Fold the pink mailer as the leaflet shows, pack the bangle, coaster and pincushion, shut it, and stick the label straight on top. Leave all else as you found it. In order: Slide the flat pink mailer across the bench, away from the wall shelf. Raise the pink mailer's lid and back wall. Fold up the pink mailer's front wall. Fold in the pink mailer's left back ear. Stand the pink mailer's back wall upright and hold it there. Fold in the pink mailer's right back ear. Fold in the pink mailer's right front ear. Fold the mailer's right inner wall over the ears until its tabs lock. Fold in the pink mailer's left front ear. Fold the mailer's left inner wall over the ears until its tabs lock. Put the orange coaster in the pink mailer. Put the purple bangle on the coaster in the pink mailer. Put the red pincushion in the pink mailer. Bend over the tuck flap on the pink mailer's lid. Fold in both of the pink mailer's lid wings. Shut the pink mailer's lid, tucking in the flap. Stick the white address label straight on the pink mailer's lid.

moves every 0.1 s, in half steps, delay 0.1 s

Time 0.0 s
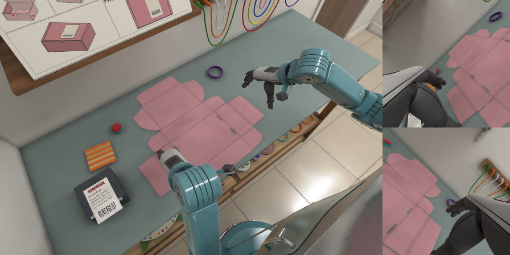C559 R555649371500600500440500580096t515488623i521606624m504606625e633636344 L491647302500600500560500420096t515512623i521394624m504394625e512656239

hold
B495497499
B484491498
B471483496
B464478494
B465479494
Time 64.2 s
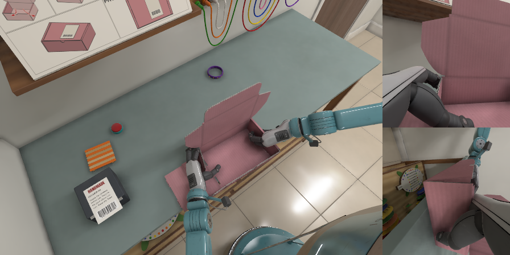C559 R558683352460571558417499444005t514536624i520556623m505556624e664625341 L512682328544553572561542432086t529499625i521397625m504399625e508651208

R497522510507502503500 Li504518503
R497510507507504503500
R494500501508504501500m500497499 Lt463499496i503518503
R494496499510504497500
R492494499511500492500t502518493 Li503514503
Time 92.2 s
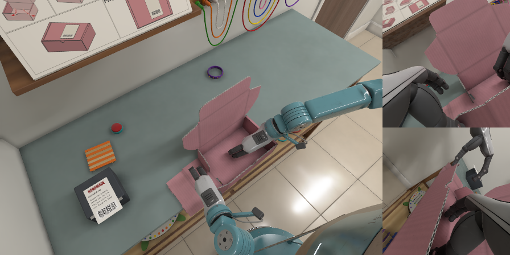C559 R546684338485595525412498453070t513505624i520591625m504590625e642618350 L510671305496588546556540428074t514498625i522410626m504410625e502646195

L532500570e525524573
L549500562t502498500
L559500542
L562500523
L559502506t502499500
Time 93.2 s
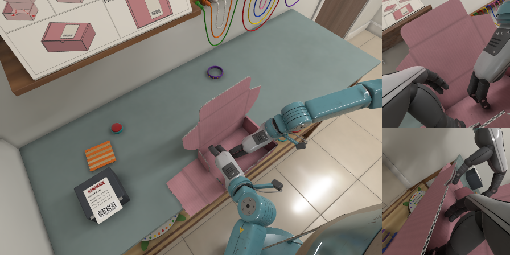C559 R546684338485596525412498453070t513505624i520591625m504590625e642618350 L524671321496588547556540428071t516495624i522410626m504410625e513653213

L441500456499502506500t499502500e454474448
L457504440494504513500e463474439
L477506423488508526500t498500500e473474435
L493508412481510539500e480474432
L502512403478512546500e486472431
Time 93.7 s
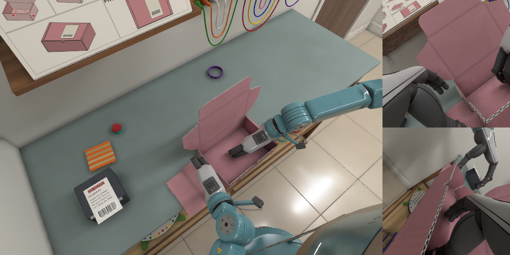C559 R546684338485596525412498453070t513505624i520590625m504590625e642618350 L510671308489590543550543424073t516498625i522410626m504410625e502647200

L504514400479512548500e490470431
L504516404479512548500e495470436
L504518415481510547500e501476447
L505526435483506547500
L507536450487504550500
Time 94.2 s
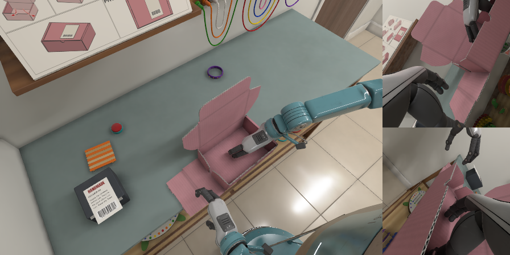C559 R546684338485596525412498453070t513505624i520591625m504590625e642618350 L510674282456584530522543413073t515497624i522410626m504410625e499639183

L508544458490502554500
L511550462490502556500
L509552466488502558500
L506556471488504558500
L495560482490506558500e525522521
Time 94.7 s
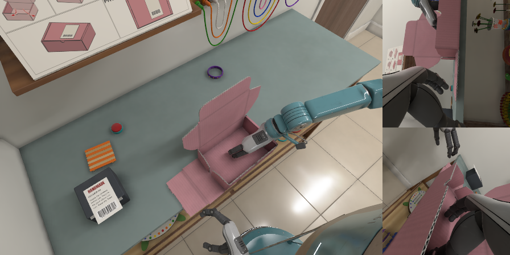C559 R546684338485596525412498453070t513505624i520591625m504590625e642618350 L511684270421557524500539408073t515497624i522410626m504409625e509643179

L487562494490508554500
L486554500492508544500
L488542502492506531500
L492522501
L496508503499500504500
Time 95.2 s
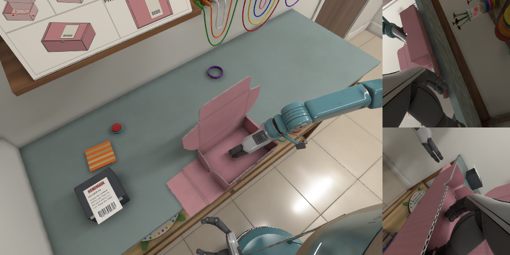C559 R546684338485596525412498453070t513505624i520591625m504590625e642618350 L508697268406520527479527406073t515497624i522410626m504410625e514649185

hold
hold
hold
L490502512t500498500i499501500m500501500
L479504523t500494500i499504500m500502500
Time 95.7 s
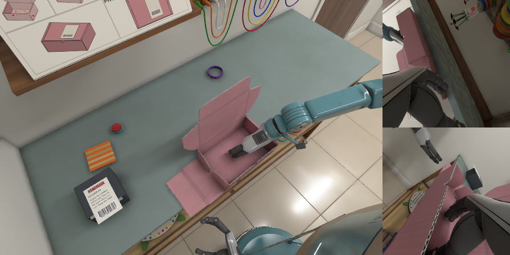C559 R546684338485596525412498453070t513505624i520591625m504590625e642618350 L508698268405518527479526406073t515497624i522410626m504410625e515649185

L474502530t500499500i500501500m500501500
L476498530
L478492529500500498500i500498500m500499500
L480488527501502494500
L487472520505504481500
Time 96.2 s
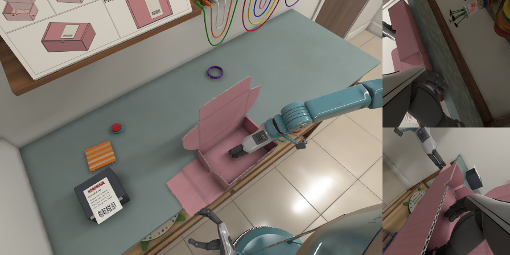C559 R546684338485595525412498453070t513505624i520591625m504590625e642618350 L502697275406519527479527406070t515496625i521411626m504410625e513649189

L494456511512508468500
L497442507516510457500
L499436506519510451500
L508440513523506448500
L517450518525502448500e474478490
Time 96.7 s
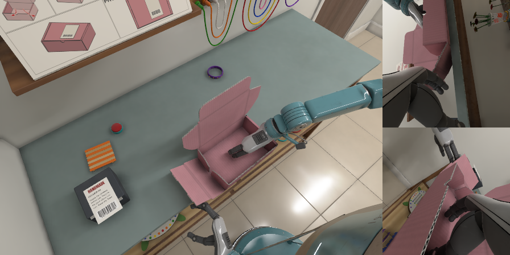C559 R546684338485595525412498453070t513505624i520591625m504590625e642618350 L502685278419545537484544412071t515496625i521410626m504410625e503642183

L521458521527500446500
L522460523527498446500
L523464523527498446500
L526466525529500445500
L526470525528500443500m500498501
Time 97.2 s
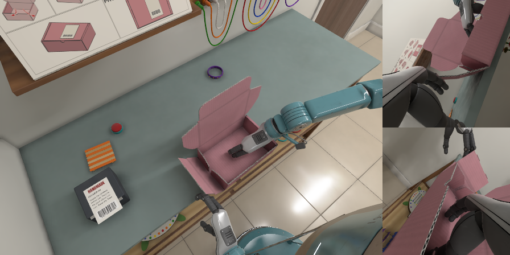C559 R546684338485595526411499454070t514505624i520591625m504590625e642618350 L509675284447568551512566425071t515496625i521410626m504411625e500638181

L528474524527502446500m500499501e496498503
L526476525523502452500
L526478525522504458500m500501500
L527480536522510471500
L531482548524516482500i501499500
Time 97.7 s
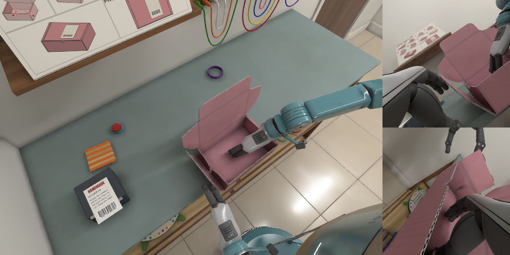C559 R546684338485595526411499454070t514505624i520591625m504590625e642618350 L517668290480571568540569440071t515496625i521411626m504409626e500638181

L529486548523512489500
L528490540523504489500
L526496529524490486500e540536525
L525500519526480486500i501499499
L524504513521484493500
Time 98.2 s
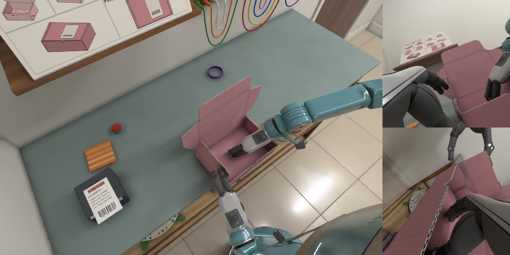C559 R546684338485595526411499454070t514505624i520591625m504590625e642618350 L525665301488556582548576456071t515496625i521410626m504410626e505645187

L522504511513496504500
L516506514497512519500
L512508516480524529500
L509508521463528525500i500500501
L508506525452528517500i500501501e449478522
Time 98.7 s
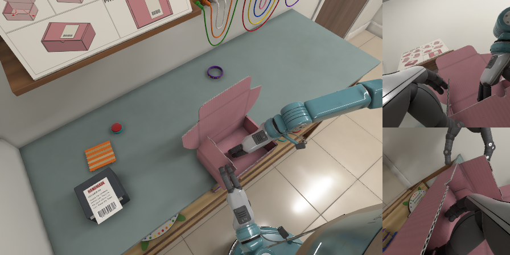C559 R546684338485595526411499454070t514505624i520591625m504590625e642618350 L529666304487555582536580452072t515496625i522409625m504410626e509649190

L506508525445524510500e440478545
L503514524442520506500e439476567
L501520522438514505500i500502500
L501522520438512505500
L500524512442514504500
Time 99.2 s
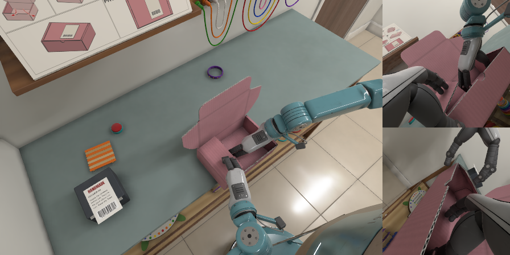C559 R546684338485595526411499454070t514505624i520591625m504590625e642618350 L530670309493587548519549415071t515496625i521410625m504410626e496643203

L497522507451520507500
L492516497466534515500m501500500
L491512491481546519500
L487508492490544518500m501502499
L486508500494536515500
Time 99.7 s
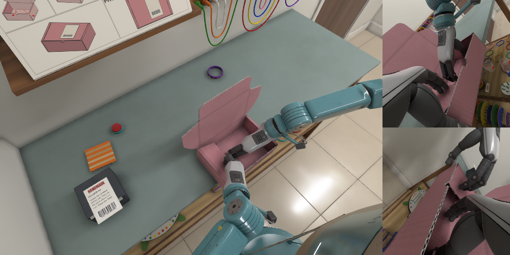C559 R546684338485595526411499454070t514505624i520591625m504590625e642618350 L529674308489597522489521403072t515496625i521411625m504407625e486635217

L476510516492530517500
L466512531491524522500m500503500e479466537
L461512540491520523500m499503501
L463510538493518523500
L475508524
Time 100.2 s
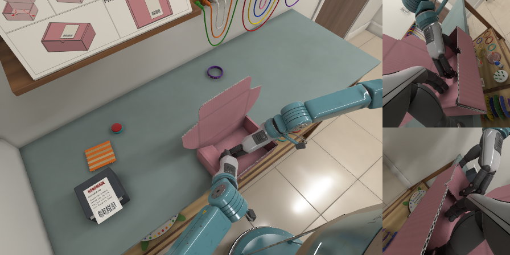C559 R546684338485595526411499454070t514505624i520591625m504590625e642618350 L521676314476595520463511408071t515496625i521411625m505410625e480626223

L489504510497502505500
L496504503498500500500
hold
hold
hold
L489506508490512512500t500496500i500505500m500501500
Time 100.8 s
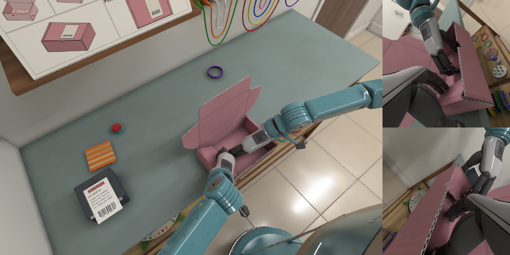C559 R546684338485595526411499454070t514505624i520591625m504590625e642618350 L519676315473594520459508409071t515496625i521411625m504410625e479624226

L480508513481528523500m500500501
L476508518478534527500t500496500i500501500m500500501
L479510519478534527500t500496500m500499500
L483512521478532527500t500496500m500500499
L486514518478528527500t500496500
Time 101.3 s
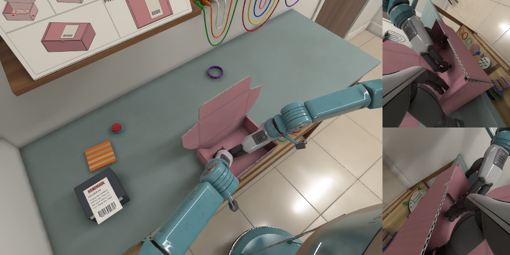C559 R546684338485595526411499454070t514505624i520591625m504590625e642618350 L515677318460591515441487421066t515492625i522411625m504410626e478617235

L492512511486518518500t500496500
Lt500496500i500501500
hold
Lt500497500
L498502502t500497500
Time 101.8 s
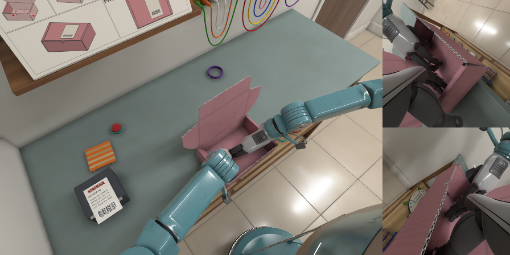C559 R546684338485595526411499454070t514505624i520591625m504590625e642618350 L513679320451586513433472431061t515486625i521411625m504410625e479614242

Lt501491500i500500501m500513500
Lt502481500i500506500m499510502
Li500515500m499508503
Lm498509503
Li500511500m498509503
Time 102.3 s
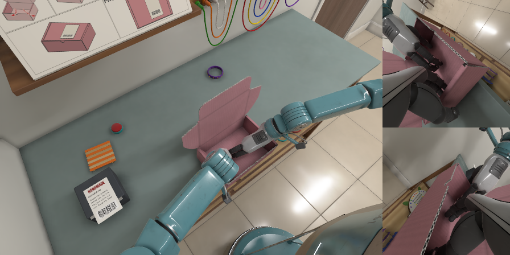C559 R546684338485595526411499454070t514505624i520591625m504590625e642618350 L513679321451586513433472431036t517469625i521418625m503419627e479614242

Lm498509502
Lm499509502
Lm500511500
Lm501510499
Li500506500
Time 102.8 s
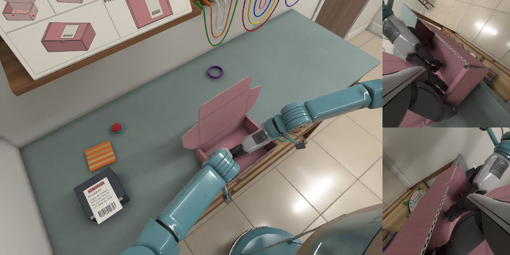C559 R546684338485595526411499454070t514505624i520591625m504590625e642618350 L514679321451586513433472432026t517466625i521425626m501425631e480614242

Li500508499
Li500509499
hold
Lt498496498i500504499m503518493
Lt498494498i499505499m503519493
Lm502517494
Lt499492497
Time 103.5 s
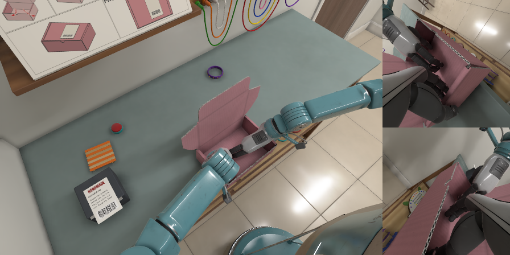C559 R546684338485595526411499453070t513506624i520593625m504590625e641618350 L514679321451586513432473432023t517467624i521429625m503429630e480614242

Lt499490497i500504499
Lt500489497
hold
Lt500487496i500506499m501516495
hold
Lt500486495i500507498m501517494
Lt501485495i500507499
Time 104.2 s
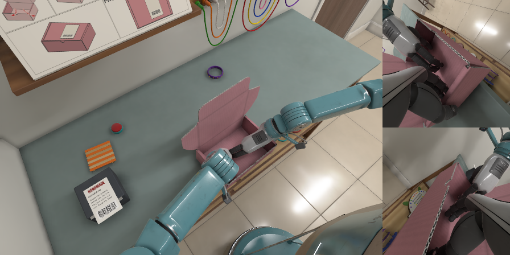C559 R546684338485595526412499453071t513505624i520593625m504590625e641618350 L513679321452586513432473432022t517467624i521430625m503430630e479614242

Lt501484494i500508498m501517494
Lt501483494m501517494
hold
Lt501482493i499508498m501516494
hold
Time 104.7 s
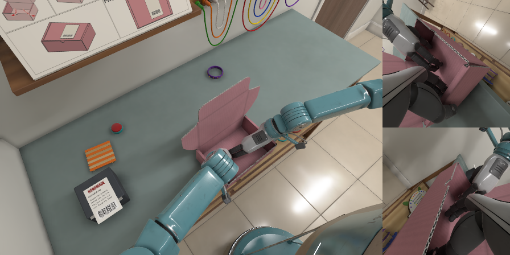C559 R546684338485595526412499453071t513505624i520593625m504590625e642618350 L513679321451586513433472431017t517464623i521432624m503432629e479614242

Lt501481493i500508499
hold
Lt502480492i500507498m501514495
hold
Lt502479491i499508497m500513495
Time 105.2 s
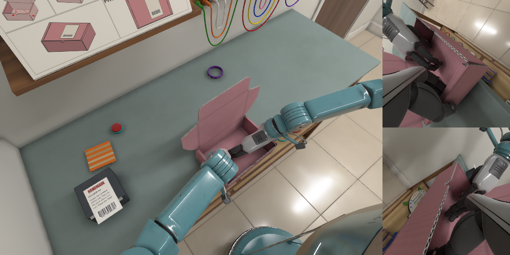C559 R546684338485595526412499453071t513505624i520593625m504590625e642618350 L512679320451586512433472431010t518462623i521436624m504436628e479614242

Lt502479491
Lt502478490i500506498m500511496
L503502504504500499500i500506498m501512496
L501504504514504500500t503477490i500507498
L500508502522508499500t502480491i500505499m501511496
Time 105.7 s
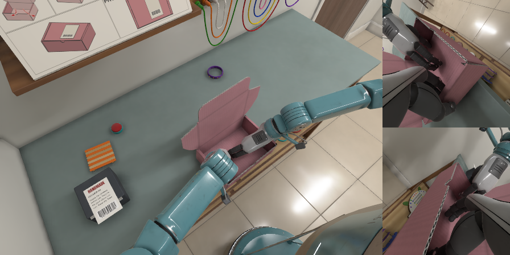C559 R546684338485595526412498453071t513505624i520593625m504590625e642618350 L512679320451586513433472431006t517460623i521440623m503439627e479614241

L498512500526508500500t502481492i500503499m501510496
L498516500528508500500t502483493i500502500
L498518500528510500500t502484494i500501500m500509497
L498518500526510500500m500508497
L498520500525510503500m500507498
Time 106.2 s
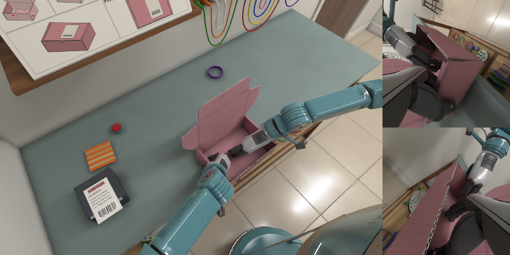C559 R546684338485595526411499454071t513505624i520593625m504590625e642618350 L512680320453581536428488432005t517460623i521440623m504440627e478619231

L498522498525510503500t503483493i500501500m501506498
L498522498523510503500t504484493
L500520498516508502500
L500516500508504501500
L502514502502502500500t505487494
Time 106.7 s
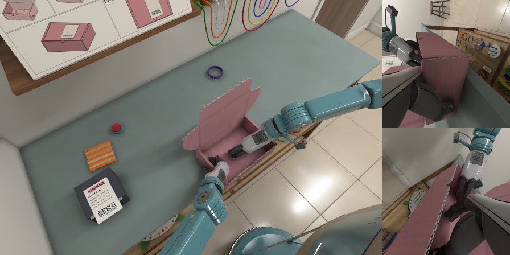C559 R546684338485595526411499454071t513505624i520593625m504590625e642618350 L512682320455570555422499437005t516459622i521439624m504440627e479625221

hold
Lt505486494
R507514503 Lt505483494i500502499
R507494503497502494500t502498500i501498501m500501500 L498508502t506481492i500504499m500507498
R505464503495504493500t502496500i501500501m500503500 L492500503t506480491i500504498
R499426504491508495500t501495500i501502501m500504500 L492498503m500508497
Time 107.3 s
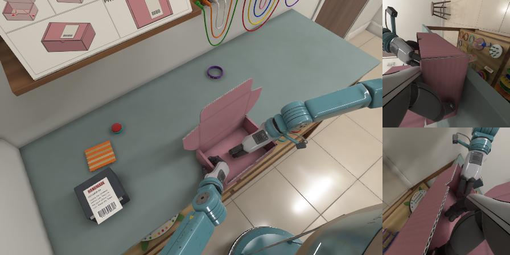C559 R547683338487596525411500454072t514504624i521591625m504590625e642618350 L512682321456570556422500438005t517459622i521439624m504439628e479625221

R494402501489510495500 L494500503t505480491i499507497m500510496
R498404502487510496500m500502500 L500500500502502500500
R507418507488512498500e510456515 L500500502
R527440518486516502500 L488502518
R544454528483522509500 L475502536
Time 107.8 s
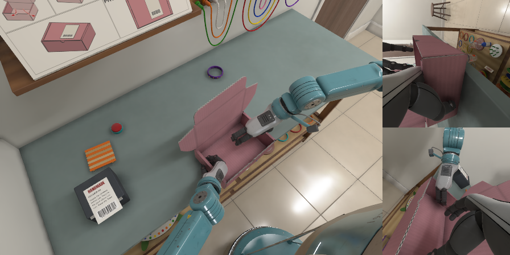C559 R548661339491598516407498463079t515500624i521595626m504594625e643608354 L510682321456570557421500439004t518458622i521438623m503440628e478624221

R564468539478530513500 L463500550
R578474547476534516500 L458500557
R573480544478532515500 L456502561
R557484534484526512500 L458502559
R531492520491514507500 L461502552
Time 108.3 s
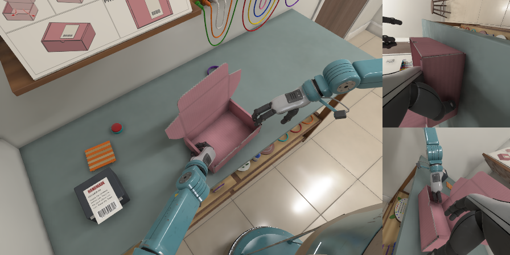C559 R564653349481598501402482491080t515500624i521594626m504594625e666603351 L501682335456570557421500439004t518458622i521438623m503440628e478620231

R511498506496506503500 L468502543m501508497
L480502527
R500502500 L492502511
hold
hold
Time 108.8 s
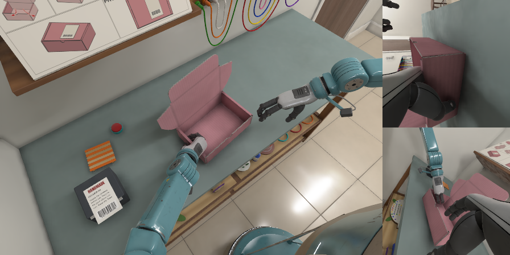C559 R567652350479598499402479496080t515500624i521594626m504594625e671601349 L495682343456570556421500439004t518458622i521438623m503440628e479615240

hold
hold
R510482511501512504500 Lt502488496i500505499m501505499
R521462521501526510500 Lt500498500i500501500m500501500
R533446532502538516500 Lt500501500i500499500m500499500
R537442533503542518500 Lt500501500i500499500m500499500
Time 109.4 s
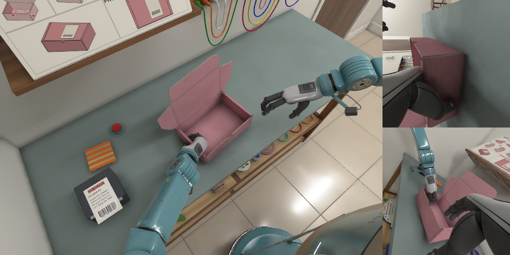C559 R570647353475597503403475507080t515500624i521594626m504594625e675600347 L495682343456570557421500439006t518459623i521437624m503439628e479615240

R533448530502538514500 L498502500t500502499i500498500m500498499
R523462521499528510500 L498496500500500500500t500502499i500497500m500497499
R512480512499516506500 L498474502495498497500t500511500i500491501m500490498
R503494506500506502500 L499446504491496491500t499520501i500484501m501484498
L499422504486492486500t498523502i500480501m501483498e477402525
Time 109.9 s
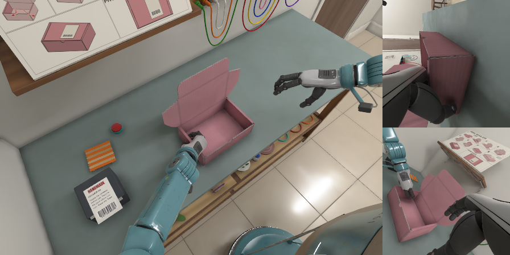C559 R576637359467594511411465531080t515500624i521594626m504594625e685595342 L495678343457572555422500438019t518466623i521431624m503432627e478613241

L494416503484490484500t498522501i500479501m501484499
L494442501t499520501i500480501m500485500
L498478498495498497500t499519500i500481499m500484500
Lt500516501i500487499m500483500
Lt500517498i500493498m500484499
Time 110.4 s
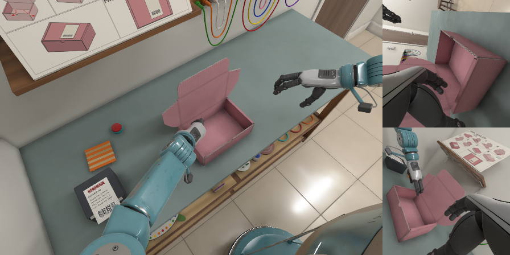C559 R576637359467594511411466531080t515500624i521594626m504594625e685595342 L494665343460579546425501434080t515498625i521399625m504407626e475594245

hold
Lm500495500
hold
L502500500t500501500
hold
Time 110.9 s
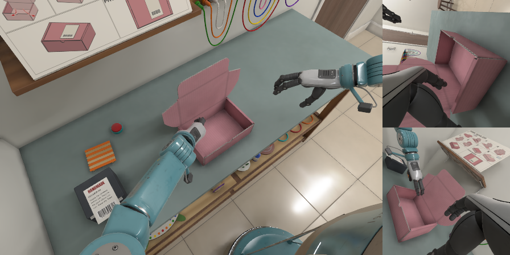C559 R576637359467594511411466530080t515500624i521594626m504594625e685595342 L494665343460579546425501434096t515512623i521399626m504394625e475594245

L502500500
hold
hold
Le499510496
Le498528488
Le499544482
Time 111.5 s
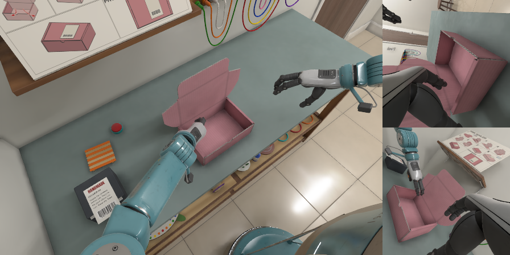C559 R576637359467594511411466531080t515500624i521594626m504594625e685595342 L495665343460579546425501434096t515512623i521399626m504394625e475595245

L500502500e503552479
Le507556479
Le511558480
Le514558482
R500500500 Le518560483
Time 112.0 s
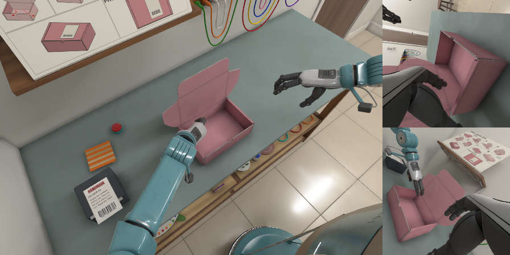C559 R576637359467594511411466530080t515500624i521594626m504594625e685595342 L495665343460580546425501434096t515512623i521399626m504394626e476608240

Le524560486
Le529560488
Le533560491
Le538560495
L500498502e542558498
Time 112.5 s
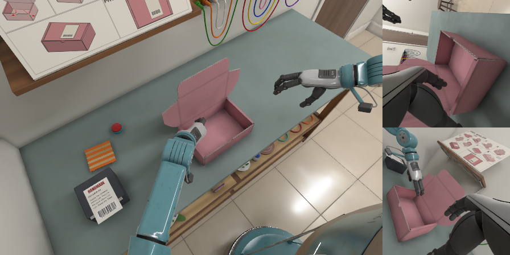C559 R576637359467594511411466530080t515500624i521594626m504594625e685595342 L495666343461580546425501434096t515512623i521399626m504394626e482623236

Le547556501
Le551554505
Le558552508
Le550540507
hold
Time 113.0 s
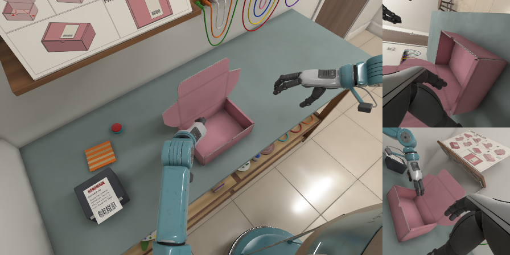C559 R576637359467594511411466531080t515500624i521594626m504594625e685595342 L495665343461580546425501434096t515512623i521399626m504394626e495637237

L498500500
hold
hold
hold
L486470490496492488500
